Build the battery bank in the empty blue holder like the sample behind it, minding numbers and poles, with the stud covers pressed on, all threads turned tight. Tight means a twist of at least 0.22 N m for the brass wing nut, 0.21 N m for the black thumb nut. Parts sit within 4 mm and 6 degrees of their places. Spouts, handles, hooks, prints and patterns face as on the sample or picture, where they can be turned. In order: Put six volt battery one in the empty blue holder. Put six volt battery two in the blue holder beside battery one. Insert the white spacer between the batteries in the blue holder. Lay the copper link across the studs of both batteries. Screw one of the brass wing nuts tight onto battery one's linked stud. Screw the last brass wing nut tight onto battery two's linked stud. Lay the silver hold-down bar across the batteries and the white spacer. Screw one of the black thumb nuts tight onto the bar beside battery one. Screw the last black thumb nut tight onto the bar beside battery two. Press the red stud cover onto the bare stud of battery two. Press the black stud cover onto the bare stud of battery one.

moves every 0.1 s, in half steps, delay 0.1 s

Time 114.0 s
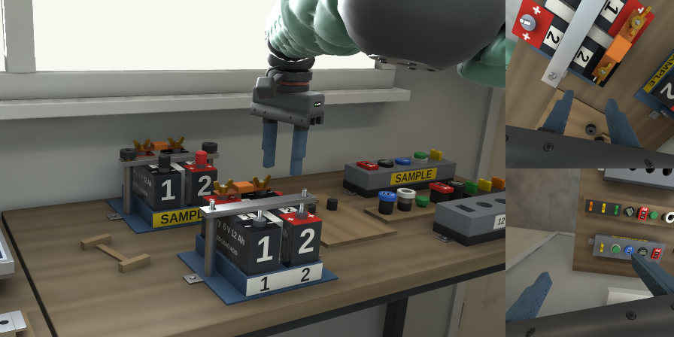C517 R631516577500600500437500422110e754481602 L518567478500600500421500561044e531494350

L550526599501458501500e487502614
L549526598501460501500e491506613
L546536592503462500500e494514610
L539550577501468499500e497524596
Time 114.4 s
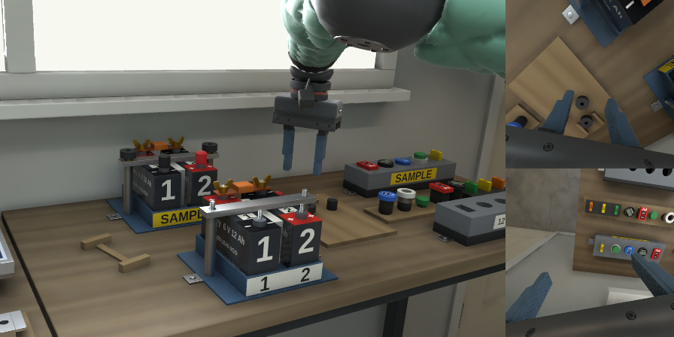C517 R632516577500600500437500422110e754481602 L529573500500600499406500534044e528492373

L527552550501478499500e498526572
L513544521501490501500e497530542
L503526503e497524520
L501512496e499516513
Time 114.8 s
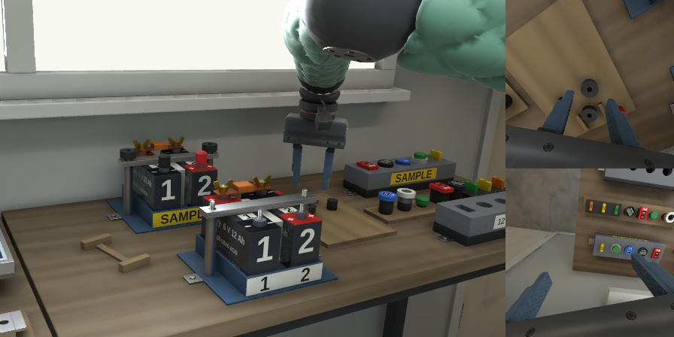C517 R632516577500600500437500422110e754481602 L533584509500600500402500521044e528496386

Le500508514
hold
hold
hold
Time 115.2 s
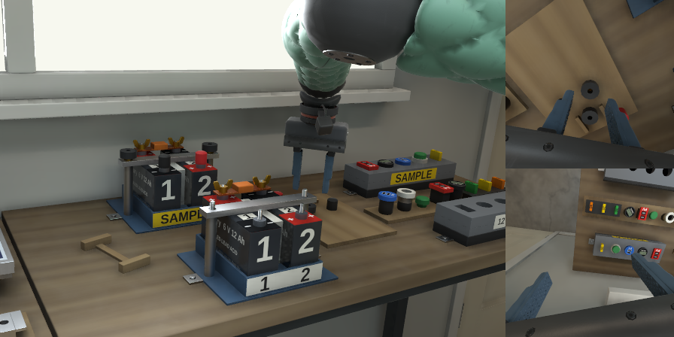C517 R632516577500600500437500422110e754481602 L533585509500600500402500521044e528497387

L499498496
L497498494
L497498494
L499498496
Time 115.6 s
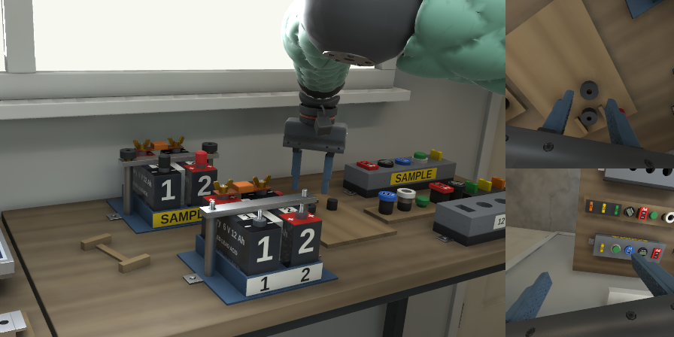C517 R632516577500600500437500422110e754481602 L533585509500600500402500521044e528497386

hold
hold
L500508497500500500497
L501520499500500500497
L501532499
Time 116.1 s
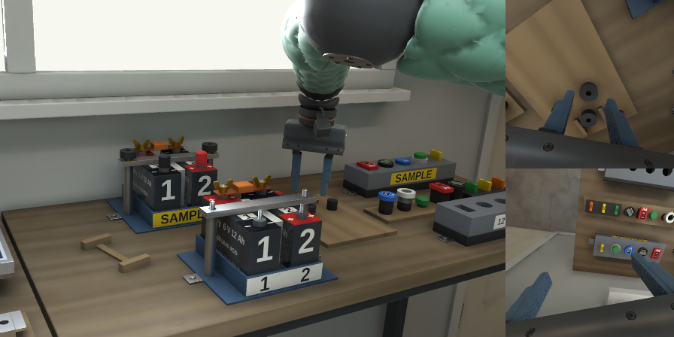C517 R632516577500600500437500422110e754481602 L533587509500600500402500521041e528497386

L501532499
L503528497
L503518497
L500506497
